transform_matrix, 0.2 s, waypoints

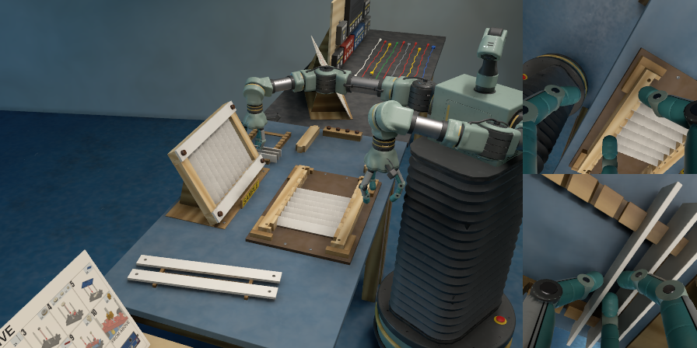R 447 -677 856, 0 0 -100, 87 49 0, 18, tips 0 -17 147, 15 9 147, -14 8 147. L 586 42 1031, 0 0 -100, 100 -4 0, 68, tips 0 42 147, 37 -21 146, -36 -21 146. Base. Camera 1714 896 1886, -55 -67 -50, -77 64 0
right matrix: -0.487 0.874 -0.004 0.447 0.874 0.487 -0.001 -0.677 0.001 -0.004 -1.000 0.856; gripper: 0.018; thumb: 0.000 -0.017 0.147; index: 0.015 0.009 0.147; middle: -0.014 0.008 0.147
left matrix: 0.038 0.999 0.003 0.586 0.999 -0.038 -0.002 0.042 -0.002 0.003 -1.000 1.031; gripper: 0.068; thumb: 0.000 0.042 0.147; index: 0.037 -0.021 0.146; middle: -0.036 -0.021 0.146
base: 0.000 0.000 0.000

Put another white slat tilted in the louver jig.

right matrix: -0.488 0.873 0.000 0.447 0.873 0.488 -0.002 -0.677 -0.002 -0.001 -1.000 0.854; thumb: 0.000 -0.015 0.147; index: 0.013 0.008 0.147; middle: -0.013 0.007 0.147
left thumb: 0.000 0.041 0.147
base: 0.000 -0.001 0.001
